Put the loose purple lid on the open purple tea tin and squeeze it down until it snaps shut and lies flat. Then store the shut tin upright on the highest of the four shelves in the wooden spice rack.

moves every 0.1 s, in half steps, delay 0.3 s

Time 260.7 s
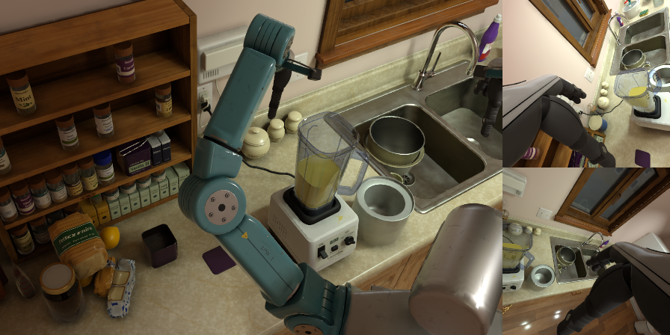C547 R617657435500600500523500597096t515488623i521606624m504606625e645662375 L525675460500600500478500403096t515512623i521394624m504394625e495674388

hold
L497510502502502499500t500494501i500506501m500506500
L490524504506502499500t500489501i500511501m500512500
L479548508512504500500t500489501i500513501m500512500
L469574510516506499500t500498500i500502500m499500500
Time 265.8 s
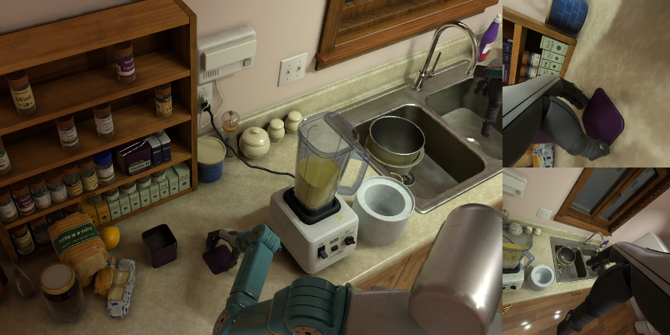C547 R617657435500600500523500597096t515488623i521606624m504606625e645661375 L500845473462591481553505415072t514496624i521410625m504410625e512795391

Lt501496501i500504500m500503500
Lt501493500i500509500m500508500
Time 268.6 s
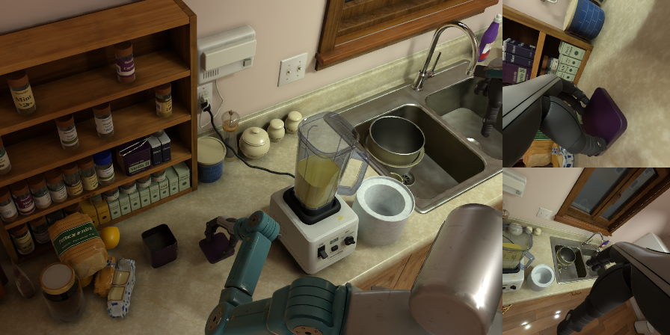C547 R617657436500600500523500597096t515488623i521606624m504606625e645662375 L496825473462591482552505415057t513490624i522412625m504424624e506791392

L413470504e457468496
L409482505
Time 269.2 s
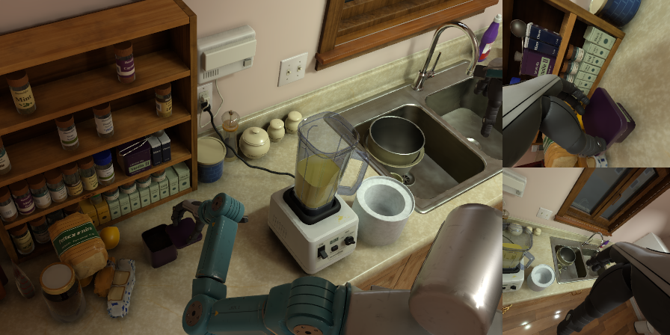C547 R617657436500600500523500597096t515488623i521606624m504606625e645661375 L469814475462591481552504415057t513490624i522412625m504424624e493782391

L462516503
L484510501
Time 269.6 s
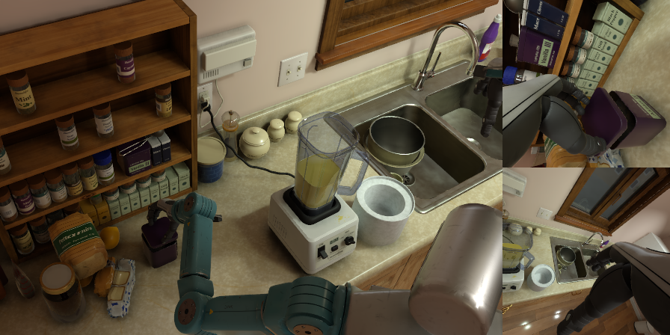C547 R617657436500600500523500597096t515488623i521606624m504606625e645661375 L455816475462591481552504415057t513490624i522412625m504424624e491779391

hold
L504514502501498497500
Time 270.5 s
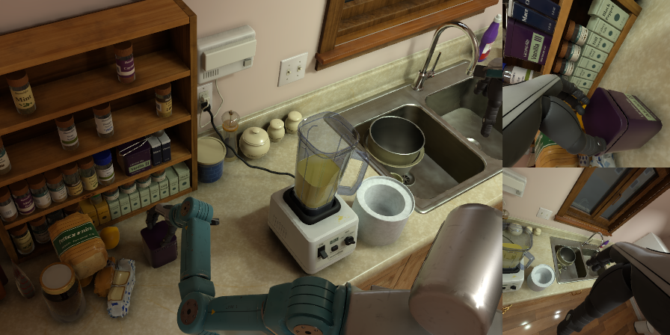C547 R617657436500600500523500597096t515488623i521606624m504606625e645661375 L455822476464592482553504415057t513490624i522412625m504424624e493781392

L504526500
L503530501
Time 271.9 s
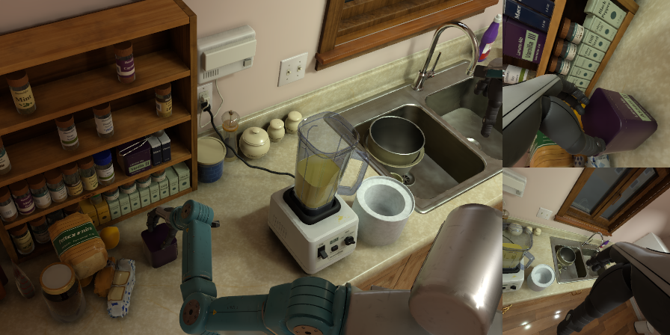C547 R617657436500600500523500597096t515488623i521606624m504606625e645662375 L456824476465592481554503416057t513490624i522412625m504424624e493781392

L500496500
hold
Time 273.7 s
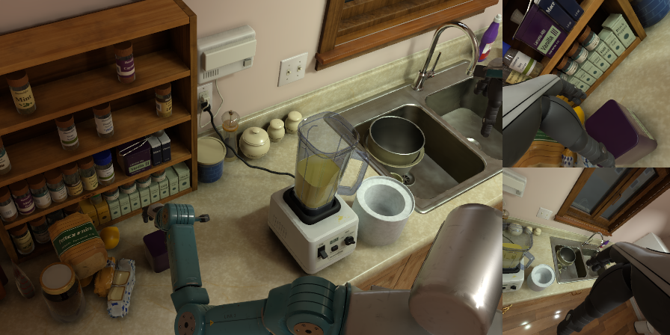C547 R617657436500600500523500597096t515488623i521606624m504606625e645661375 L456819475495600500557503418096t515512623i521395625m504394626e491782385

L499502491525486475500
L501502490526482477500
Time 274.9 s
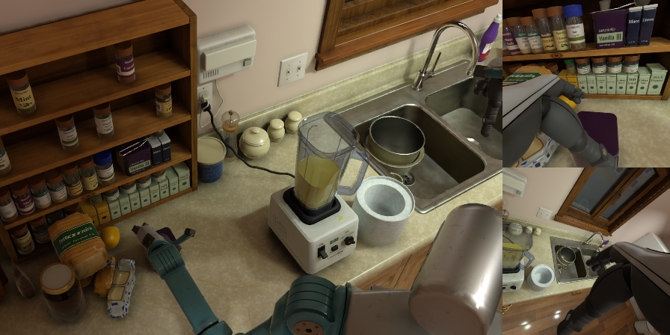C547 R617657435500600500523500597096t515488623i521606624m504606625e645661375 L458818470520578559589510456096t515512623i521394624m504394626e514798374

L507502493516466495500
L507504493514464496500
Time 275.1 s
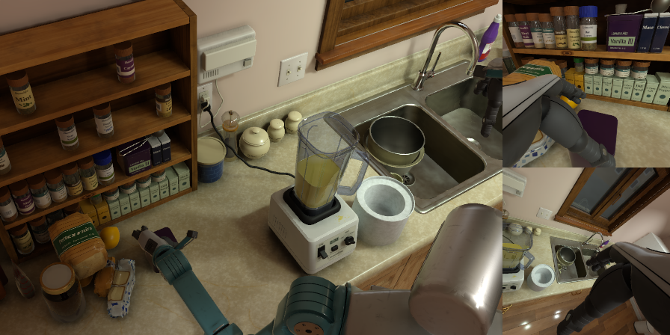C547 R617657436500600500523500597096t515488623i521606624m504606625e645661375 L459819470515573567594510468096t515512623i521394624m504394626e521801376

L506502494514464496500
L507502496514464496500e569500535
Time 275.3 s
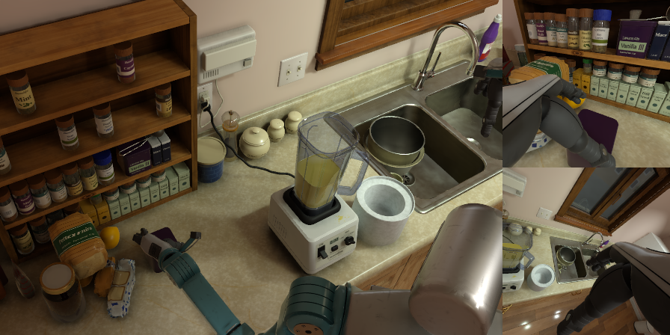C547 R617657435500600500523500597096t515488623i521606624m504606625e645661375 L459819469507569572598509481096t515512623i521394624m504394626e530803378

L507502496512464497500e558496530
L507502496511464498500e560492536
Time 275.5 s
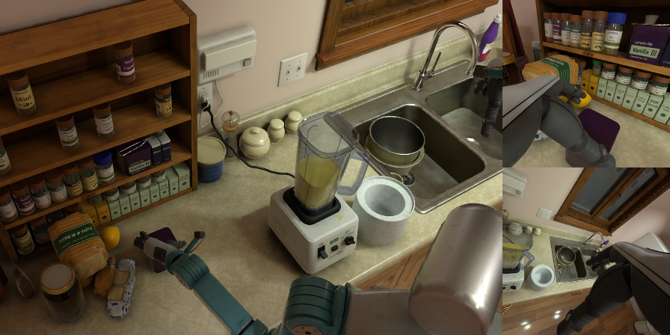C547 R617657436500600500523500597096t515488623i521606624m504606625e645661375 L459819468498564576600508495096t515512623i521394624m504394626e538803383

L507502496510462496500e572480559
L507502496510462496500e577468575
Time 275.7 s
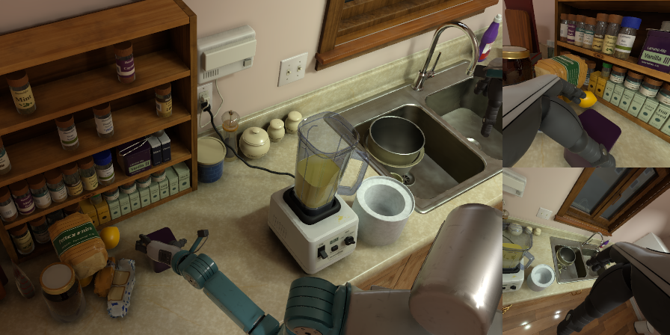C547 R617657436500600500523500597096t515488623i521606624m504606625e645662375 L460819468489561579599507509096t515512623i521394624m504394626e545803386

L508504497511462498500
L508512497512464500500e561454573
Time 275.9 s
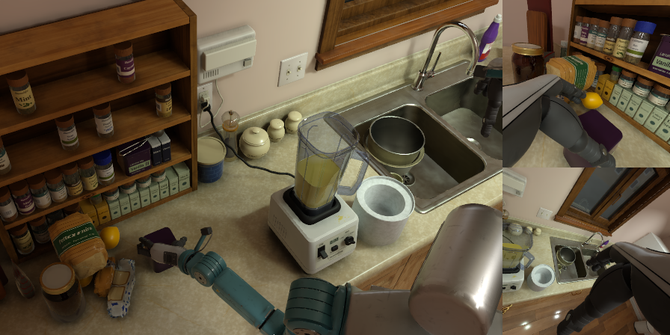C547 R617657435500600500523500597096t515488623i521606624m504606625e644662375 L460819467478558579597505523096t515512623i521394624m504394626e552801391

L505532497517472504500e542460556
L501552497521482508500e524464551
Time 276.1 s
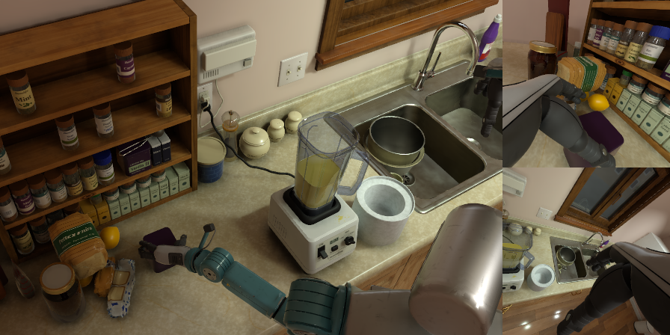C547 R617657436500600500523500597096t515488623i521606624m504606625e645662375 L460819467468555577593503537096t515512623i521394624m504394626e560797400

L502566499526490512500
L501568502525496513500
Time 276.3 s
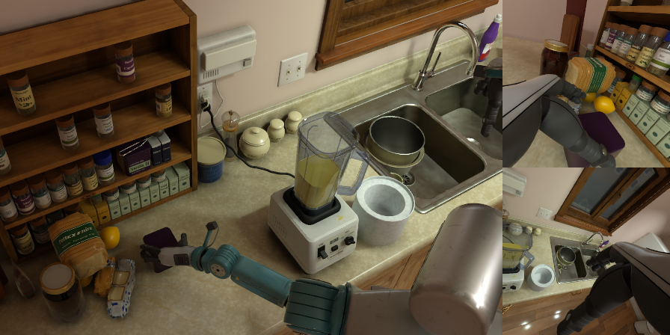C547 R617657436500600500523500597096t515488623i521606624m504606625e645661375 L460821466459549576588501547096t515513623i521394624m504394626e565793406

L500554507518500510500e469478545
L495536508509500506500e468482536
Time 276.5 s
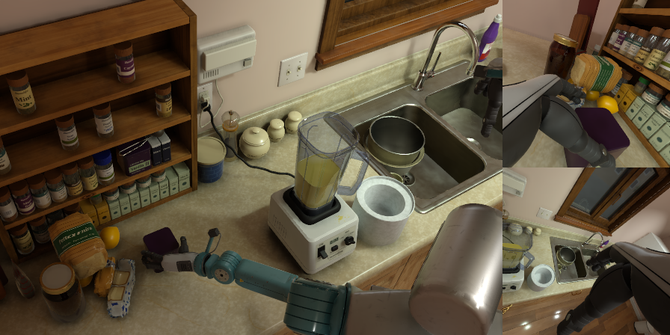C547 R617657435500600500523500597096t515488623i521606624m504606625e645662375 L460828466454540579586500551096t515513623i521394624m504394626e566789412

L497518507e479490520
L498506501500500500500e493496504
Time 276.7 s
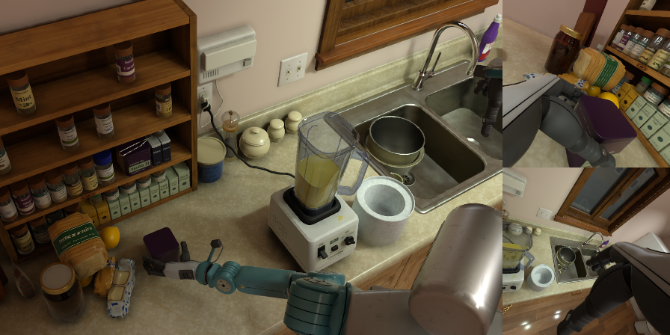C547 R617657436500600500523500597096t515488623i521606624m504606625e644662375 L460834467452532582586500551096t515513623i521394624m504394626e562787417

hold
hold
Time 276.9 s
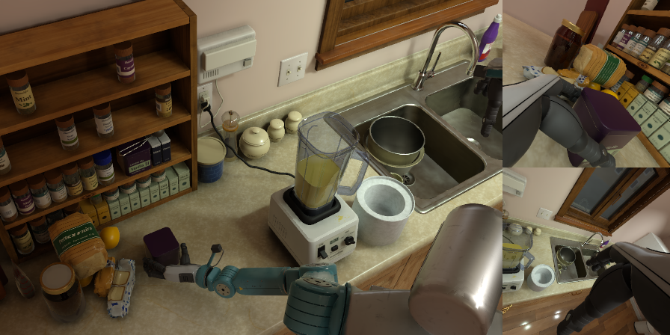C547 R617657436500600500523500597096t515488623i521606624m504606625e644662375 L460836468452531582586500551096t515513623i521394624m504394626e560785419

hold
hold
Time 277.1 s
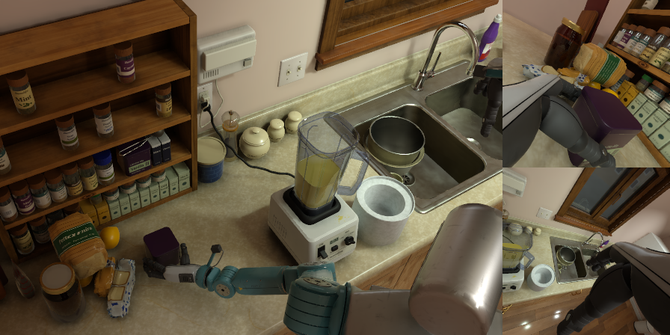C547 R617657436500600500523500597096t515488623i521606624m504606625e645661375 L460837468452531582586500550096t515513623i521394624m504394626e560785419

L502498499500498500500t500489502i500505502m500505500
L504498500t500484502i500511502m500511500
L503498501500498500500t500485501i500511501m500511500
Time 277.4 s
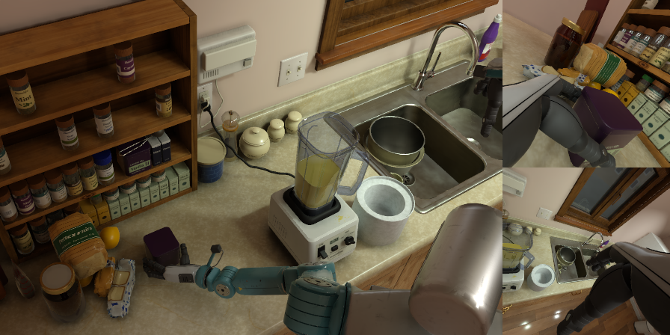C547 R617657436500600500523500597096t515488623i521606624m504606625e645661375 L460837468452531582586500550096t515513623i521394624m504394626e560785419

Lt500502500i500498500m500511500
Lt500488502i500506502m500501500
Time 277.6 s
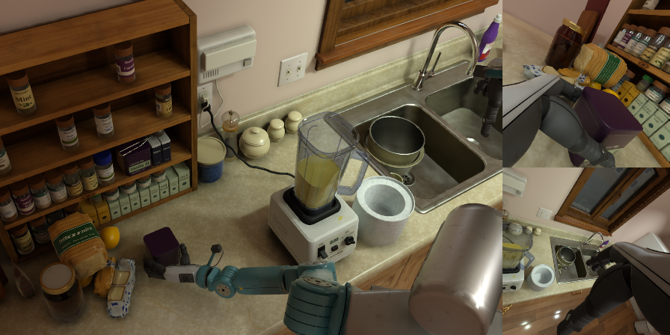C547 R617657436500600500523500597096t515488623i521606624m504606625e645661375 L460836468451531582586500551090t515504624i521399626m504399626e560785420

Lt501471500i500518502m500504500
Lt503455497i499532503m500506500
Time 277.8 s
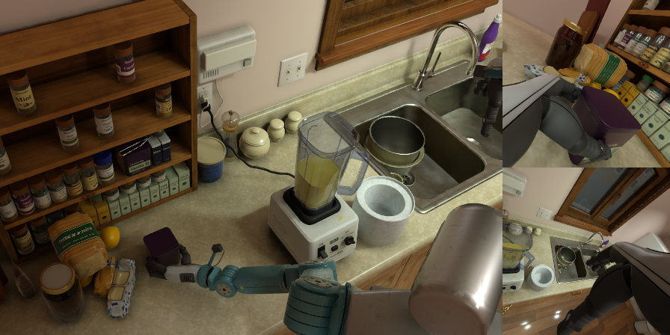C547 R617657436500600500523500597096t515488623i521606624m504606625e645661375 L460836468451531581586500552084t515502624i521401626m504405625e560784420

Li499528502m500509500
Lt503459495i499525500m500513499
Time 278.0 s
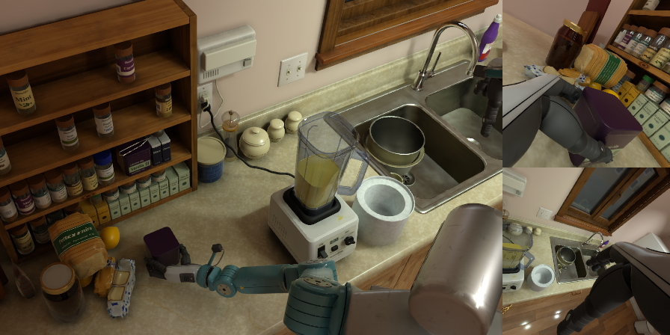C547 R617657435500600500523500597096t515488623i521606624m504606625e645661375 L460836468451531581586500552084t514502625i521400626m504406626e560784420

hold
hold
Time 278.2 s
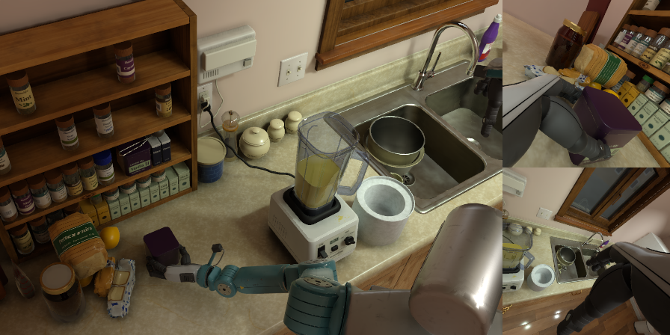C547 R617657436500600500523500597096t515488623i521606624m504606625e645661375 L460836468451531581586500552079t515499625i521405627m504406626e560784420

hold
L500500500
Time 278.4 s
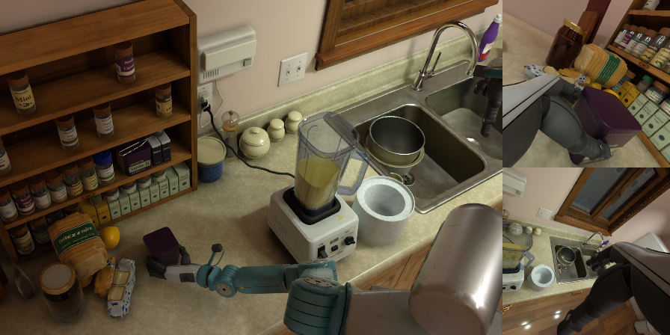C547 R617657436500600500523500597096t515488623i521606624m504606625e645661375 L460836468451531581586500552077t515498625i521406626m504406625e560784420

L500498500e500494507
L499484503e506490510
L497464507e514486510
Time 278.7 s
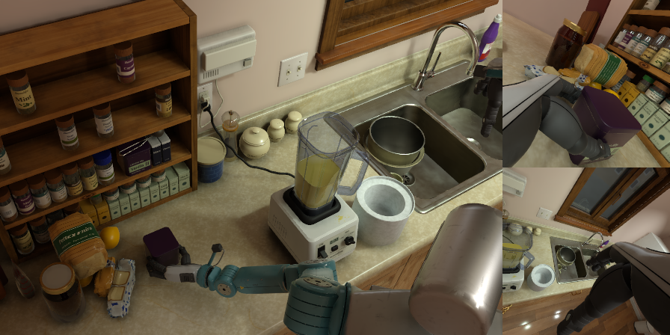C547 R617657436500600500523500597096t515488623i521606624m504606625e645661375 L460836468451531581586500552077t515498625i521406626m504406625e560784420

L491438515e518478515
L483418522e518488506
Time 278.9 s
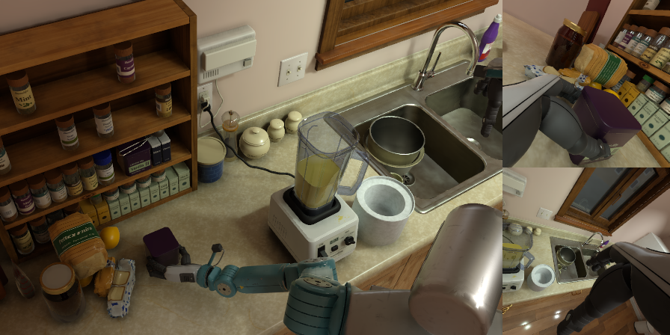C547 R617657436500600500522500597096t515488623i521606624m504606625e645662375 L460835468451531581586500552077t515498624i521406626m504406625e561783421

L476420522e510522475
L478434521e493552443
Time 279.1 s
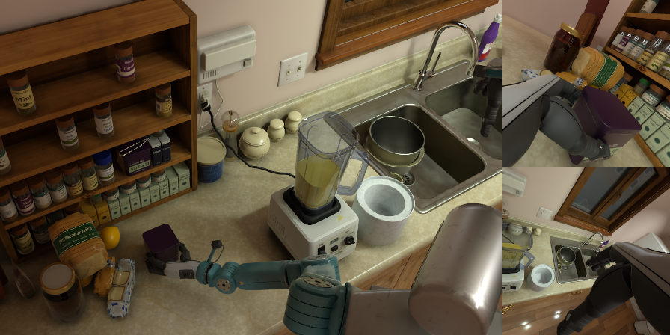C547 R617657436500600500523500597096t515488623i521606624m504606625e645661375 L459829470451531582586500551077t514498624i521406626m504406625e563781423

L482442520e482550448
L484436527e473528472
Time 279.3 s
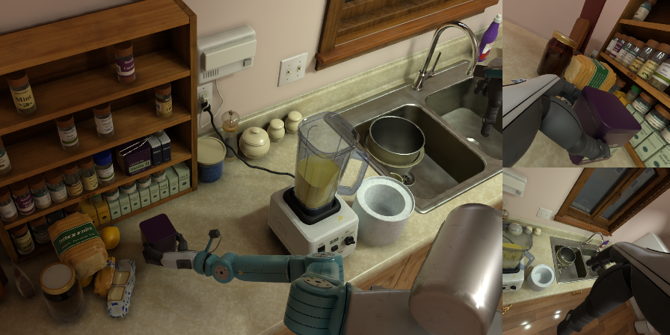C547 R617657436500600500523500597096t515488623i521606624m504606625e645661375 L457820472451531581586500552077t514498624i521406626m504406625e564783421

L474416530e467512497
L470404531e462500511
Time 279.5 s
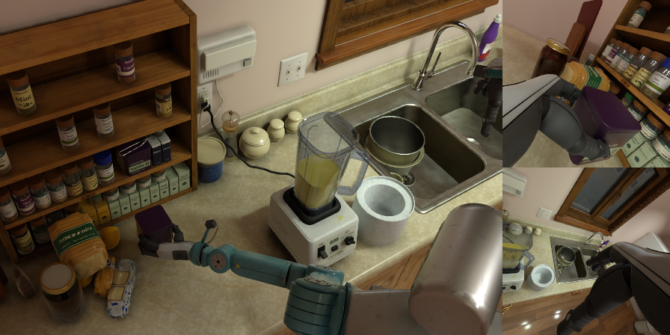C547 R617657435500600500522500597096t515488623i521606624m504606625e644662375 L455814475451531581585500552077t514498624i521406626m504406625e562788414

L467400527e462492521
L468398520501498502500e463486528
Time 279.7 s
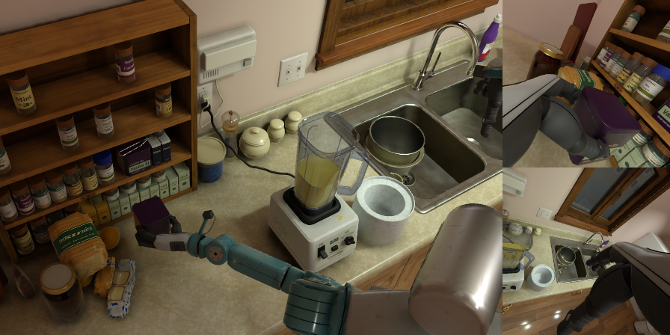C547 R617657436500600500523500597096t515488623i521606624m504606625e645662375 L452805478451531581586500552077t514498624i521406626m504406625e558790414

L469396514
L470394509
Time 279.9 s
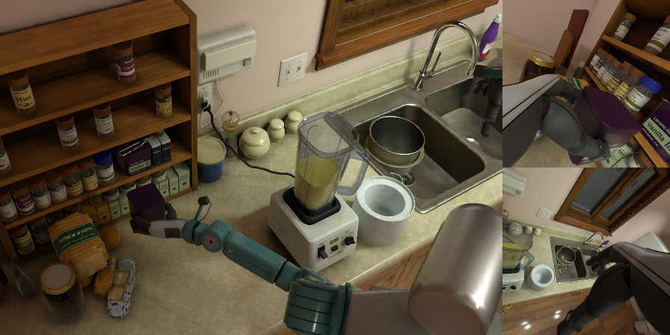C547 R617657436500600500523500597096t515488623i521606624m504606625e645661375 L449795481451531581586500552077t514498624i521406626m504406625e554789416

L473394505
L477394500
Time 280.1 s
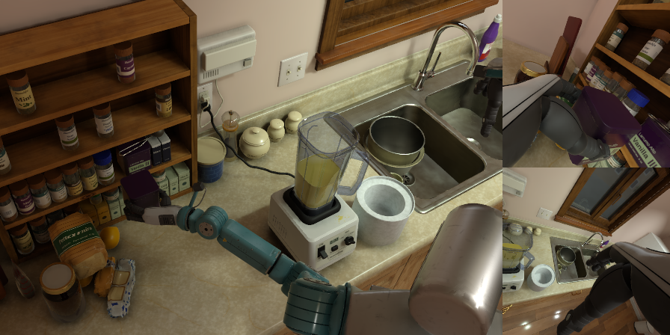C547 R617657436500600500522500597096t515488623i521606624m504606625e644662375 L445784483450531581585500553077t514498624i521406626m504406625e550787419

L476394496e461468531
L479394492e453468527
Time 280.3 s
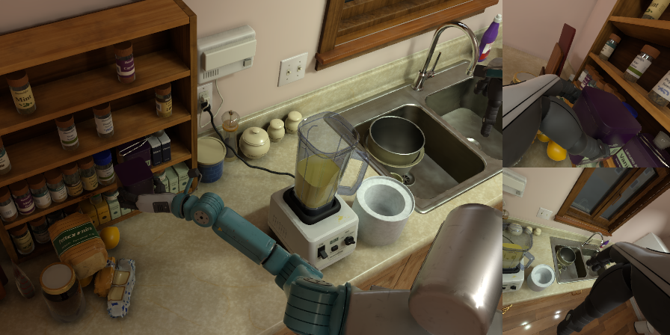C547 R617657436500600500523500597096t515488623i521606624m504606625e644662375 L442772483450531581585500552077t514498624i521406626m504406625e547784423

L479394489e455462530
L481394488e460452534
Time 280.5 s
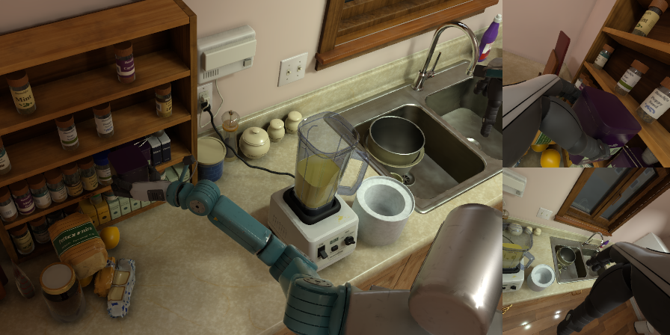C547 R617657436500600500523500597096t515488623i521606624m504606625e644662375 L440761483450531581585500552077t514498624i521406626m504406625e543780427

L482394485e463446535
L483394484e462440533
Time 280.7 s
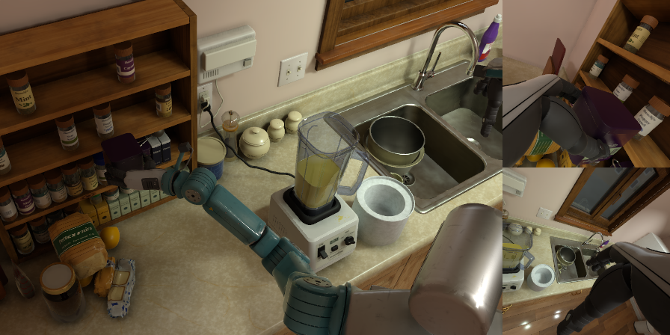C547 R617657436500600500523500597096t515488623i521606624m504606625e644662375 L438749482450531581585500552077t514498624i521406626m504406625e538776430

L484394482500498500500e462436530
L482396483e462430526
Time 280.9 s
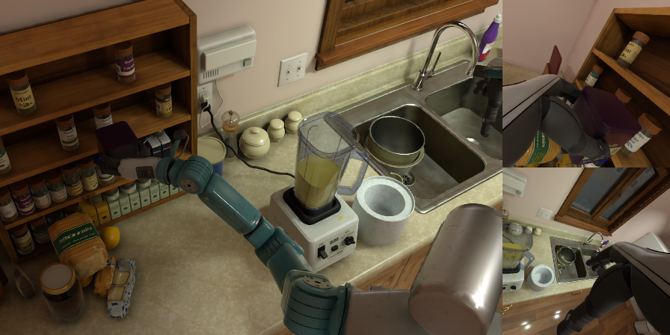C547 R617657436500600500523500597096t515488623i521606624m504606625e644662375 L436738480450531581585500552077t514498624i521406626m504406625e534770434

L483398487e464428522
L484414493e467436516
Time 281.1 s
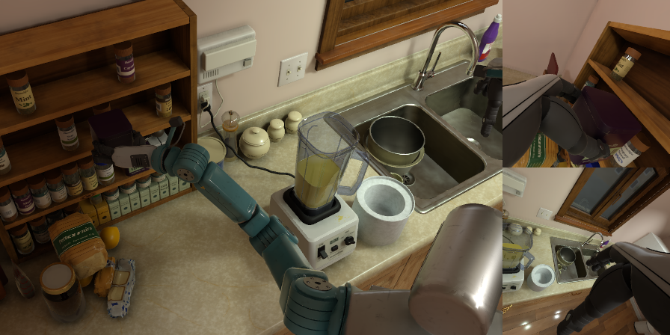C547 R617657436500600500523500597096t515488623i521606624m504606625e644662375 L434727479450531581585500553077t514498624i521406626m504406625e529763437

L485442502
L490468506
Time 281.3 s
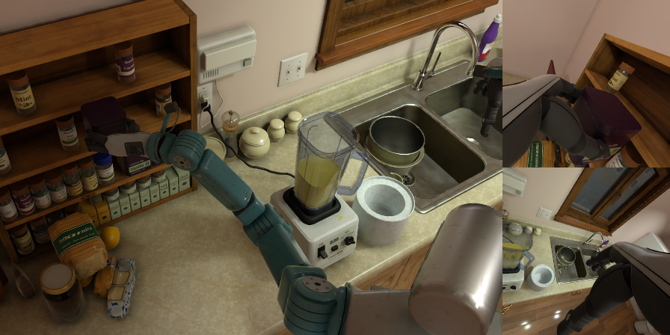C547 R617657436500600500523500597096t515488623i521606624m504606625e645661375 L432716477449531580585500553077t514498624i521406626m504406625e525755440

hold
hold
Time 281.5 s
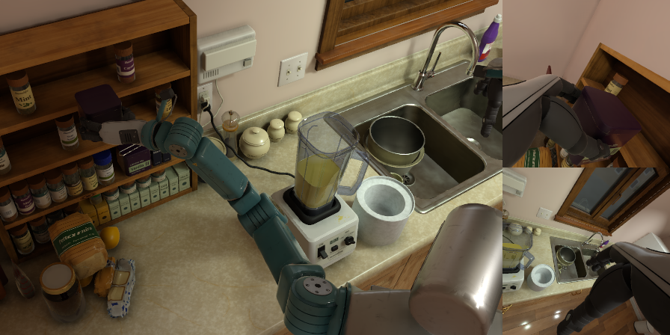C547 R617657436500600500523500597096t515488623i521606624m504606625e645661375 L430709477449531580585500553077t514498624i521406626m504406625e523750441

hold
L500500500
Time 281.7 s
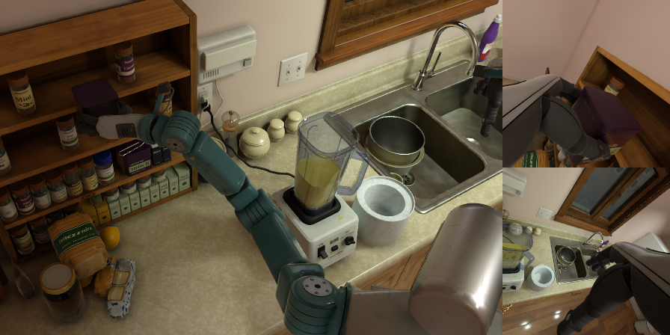C547 R617657436500600500523500597096t515488623i521606624m504606625e645661375 L429707478449531580585500553077t514498624i521406626m504406625e522748441

L497500502
L491500515
L484498531503502501500
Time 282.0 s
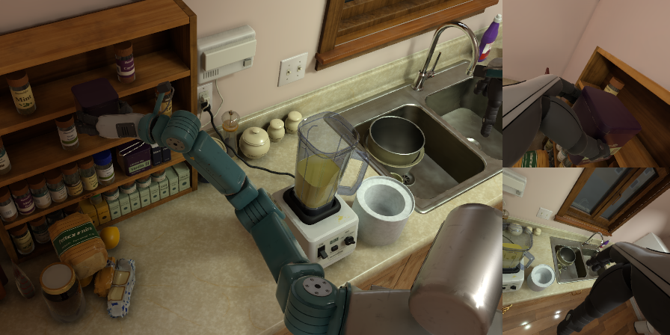C547 R617657436500600500523500597096t515488623i521606624m504606625e645661375 L430707478449531580585500553077t514498624i521406626m504406625e522748441

L474498549
L462498561503502501500
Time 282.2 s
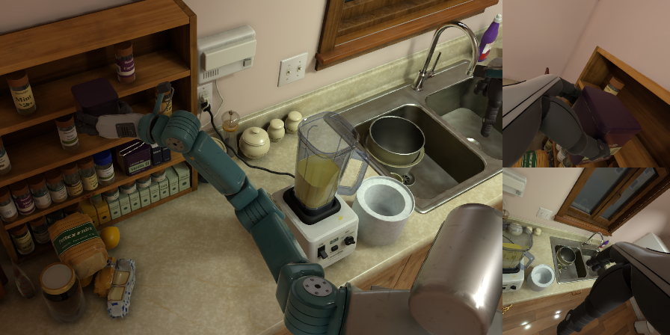C547 R617657436500600500523500597096t515488623i521606624m504606625e645661375 L429707478449531580585500553077t514498624i521406626m504406625e521748441

L458500566
L459498567
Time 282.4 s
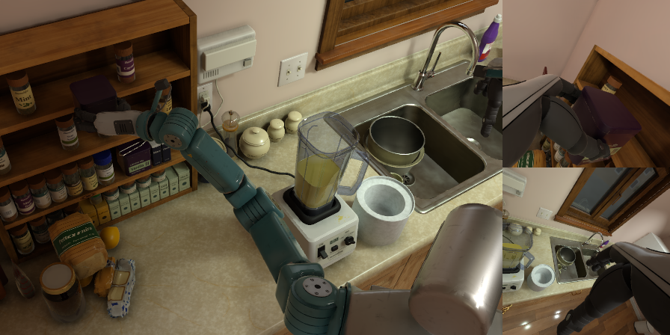C547 R617657436500600500523500597096t515488623i521606624m504606625e645661375 L427707483450530581585500553077t514498624i521406626m504406625e520746441

L459498567
L462498564
